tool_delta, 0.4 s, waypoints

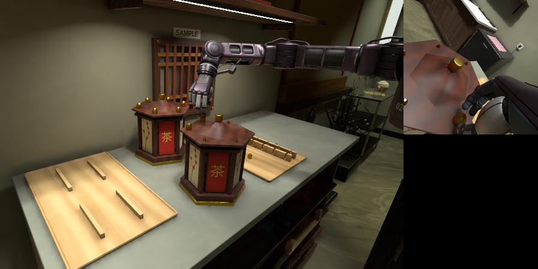R 19 217 729, 0 100 0, -30 0 -95, 19, tips 13 24 105, 20 55 105, 5 55 105, -9 34 55, -18 33 49. Base. Camera 446, 2 37 93, 100 -6 0

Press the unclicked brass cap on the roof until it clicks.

R500500500500500500483t501515496i498491498m500491498r500500500l500500500 B500500500
